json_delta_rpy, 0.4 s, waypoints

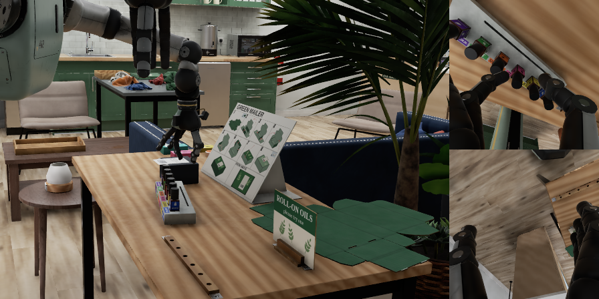R 362 -306 499, 0 0 -100, 0 100 0, 126, tips 0 -75 145, 23 74 147, 0 74 147, -23 74 147. L 416 459 162, 1 1 -100, 71 -70 0, 38, tips 0 28 145, 23 -100 131, 0 -28 147, -23 -102 129. Base. Camera 437 -1199 566, 6 97 -22, 100 -5 3

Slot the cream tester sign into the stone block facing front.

{"right": {"position": {"x": 6.1, "y": 5.6, "z": -0.6}, "rotation": {"roll": -0.4, "pitch": 0.4, "yaw": 0.0}, "thumb": {"thumb_x": 0.0, "thumb_y": 0.1, "thumb_z": 0.0}, "index": {"index_x": 0.0, "index_y": -0.1, "index_z": 0.0}, "middle": {"middle_x": 0.0, "middle_y": -0.1, "middle_z": 0.0}, "ring": {"ring_x": 0.0, "ring_y": -0.1, "ring_z": 0.0}}, "left": {"position": {"x": 4.2, "y": 4.8, "z": -4.5}, "rotation": {"roll": -0.3, "pitch": 0.4, "yaw": 0.0}, "thumb": {"thumb_x": 0.0, "thumb_y": -0.1, "thumb_z": 0.1}, "index": {"index_x": 0.0, "index_y": -2.8, "index_z": -2.6}, "middle": {"middle_x": 0.0, "middle_y": -0.2, "middle_z": -0.5}, "ring": {"ring_x": 0.0, "ring_y": 0.1, "ring_z": -0.1}}, "base": {"forward": 65.1, "left": 46.2, "turn_left": 0.1}}
